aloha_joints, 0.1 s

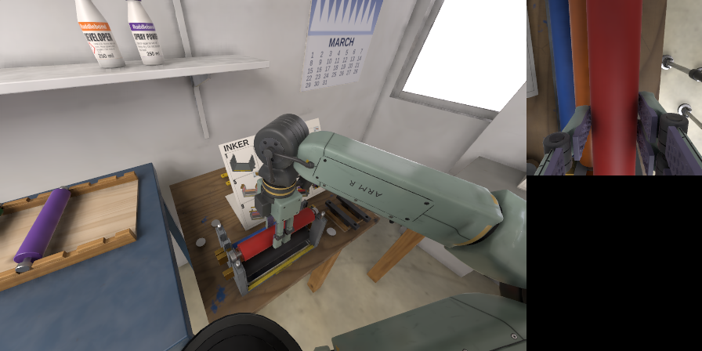R joints 101 106 -59 137 -56 98 118, 469 -118 974, 0 0 -100, -96 -27 0, 39. Torso joints 615. Base. Head -15 39. Camera 239 -23 1355, 74 -21 -64, -27 -96 0
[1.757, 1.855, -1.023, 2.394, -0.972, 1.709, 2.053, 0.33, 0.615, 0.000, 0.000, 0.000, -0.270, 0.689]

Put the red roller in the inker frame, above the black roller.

[1.758, 1.851, -1.033, 2.402, -0.982, 1.702, 2.054, 0.25, 0.615, 0.000, 0.000, 0.000, -0.270, 0.689]
